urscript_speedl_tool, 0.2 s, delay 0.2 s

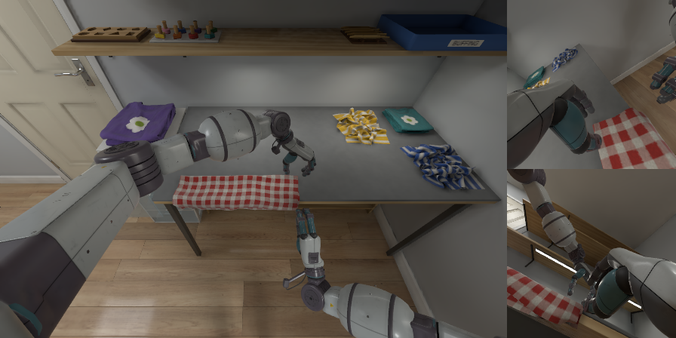R 174 679 356, -8 7 99, 0 -100 7, 31, tips 21 32 153, 30 83 155, 6 84 155. L 179 632 541, -4 100 -1, -100 -4 0, 50, tips 21 -23 153, 30 -93 155, 6 -94 154. Base. Head 0 49. Camera 1494, 0 75 66, 100 0 0

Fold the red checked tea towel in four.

speedl(in_tool([0.004, -0.016, 0.005, 0.00, -0.04, 0.00]), a=5) # right
rq_move(160) # right
set_thumb([0.000, -0.031, 0.000]) # right
set_index([0.000, 0.034, 0.000]) # right
set_middle([0.000, 0.032, 0.000]) # right
speedl(in_tool([0.004, -0.001, 0.011, 0.00, 0.00, 0.02]), a=5) # left
rq_move(147) # left
set_thumb([0.000, 0.000, 0.000]) # left
set_index([0.000, 0.000, 0.000]) # left
set_middle([0.000, 0.000, 0.000]) # left
set_base([0.000, 0.000, 0.00])
set_head([0.00, 0.00])
